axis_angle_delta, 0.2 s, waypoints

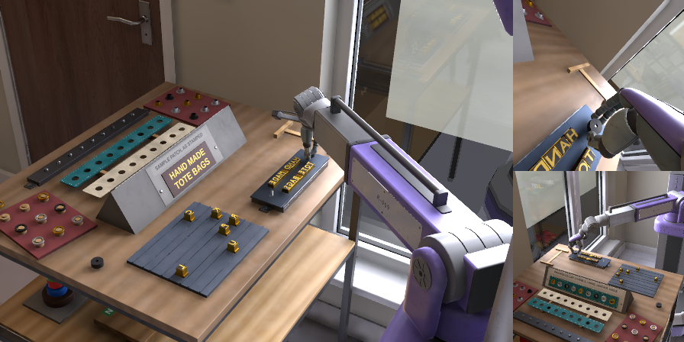R 589 -495 44, 0 1 -100, 23 -97 -1, 20, tips 16 30 121, 25 65 123, 6 66 122, -8 28 67, -17 30 58. Base. Camera -88 932 1021, 42 -72 -55, -86 -51 1

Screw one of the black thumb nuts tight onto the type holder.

position: -0.1 -0.1 0.0; rotation: -0.01 0.02 -1.00 28.0; gripper: 0.5; thumb: 0.0 1.3 -0.5; index: -0.2 -0.8 -0.2; middle: 0.0 -0.7 -0.2; ring: 0.0 0.0 -0.4; little: 0.0 0.0 -0.1
base: 0.0 0.0 0.0
